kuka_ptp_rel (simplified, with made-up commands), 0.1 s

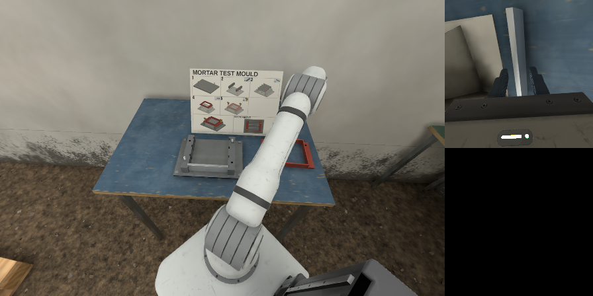R joints 72 60 56 19 75 -35, 338 -620 42, 24 26 -94, -65 -68 -35, 38. Torso joints 493. Base. Head -40 50. Camera -17 100 670, 49 -42 -76, -64 -77 0

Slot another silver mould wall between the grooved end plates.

PTP_REL {A1 -0.02, A2 0.31, A3 -0.07, A4 0.05, A5 -0.13, A6 -0.06}
GRIP(0.0)
